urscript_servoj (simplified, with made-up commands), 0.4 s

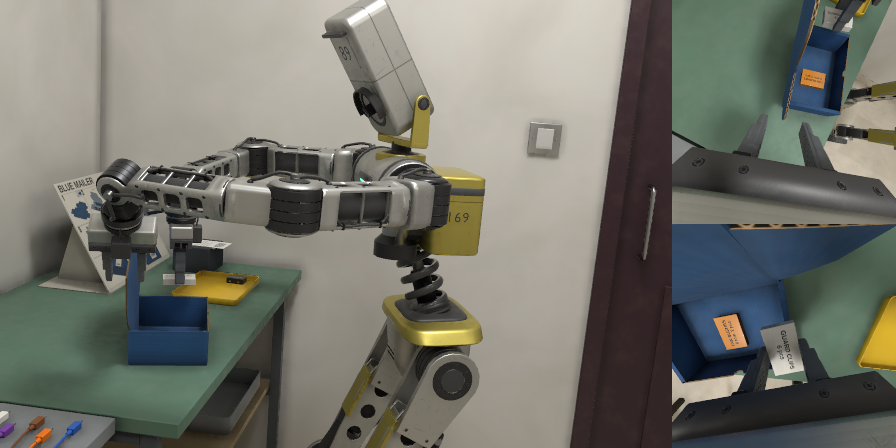R joints 90 30 -96 88 90 -84 56, 483 -119 922, 0 -1 -100, 4 -100 0, 40. L joints 91 34 -89 60 117 -80 -67, 574 161 1001, 0 -50 -87, -100 2 -1, 44. Torso joints 411. Base. Camera 457 1539 1376, -18 -96 -19, -98 17 7
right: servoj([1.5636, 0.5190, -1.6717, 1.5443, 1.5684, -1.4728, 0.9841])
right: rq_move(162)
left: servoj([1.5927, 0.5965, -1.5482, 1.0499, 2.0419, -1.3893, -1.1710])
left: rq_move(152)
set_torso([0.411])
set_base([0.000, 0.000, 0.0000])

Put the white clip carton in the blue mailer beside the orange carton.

right: servoj([1.5235, 0.3789, -1.6797, 1.4371, 1.5406, -1.4395, 1.0719])
right: rq_move(185)
left: servoj([1.5919, 0.5970, -1.5478, 1.0506, 2.0422, -1.3888, -1.1714])
set_base([0.000, 0.000, -0.0001])
